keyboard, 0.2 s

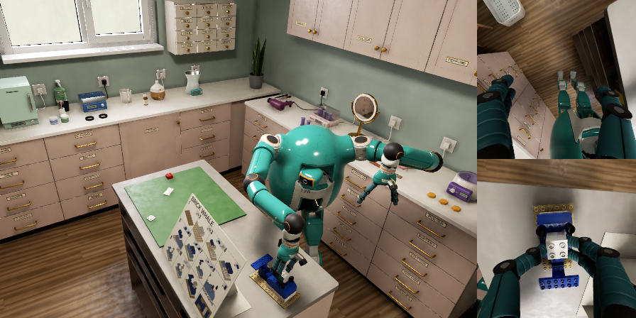R 220 1003 893, -4 100 -3, -77 -5 -64, 25, tips 0 -21 144, 12 22 146, -12 22 145. L 626 841 1153, -1 100 0, -100 -1 -6, 126, tips 0 75 145, 12 -74 147, -12 -74 147. Base. Camera 1105, 3 50 86, 100 -5 0

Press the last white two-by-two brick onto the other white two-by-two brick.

R> r3 x15 thumb 0 -10 5 index 0 8 4 middle 0 9 4
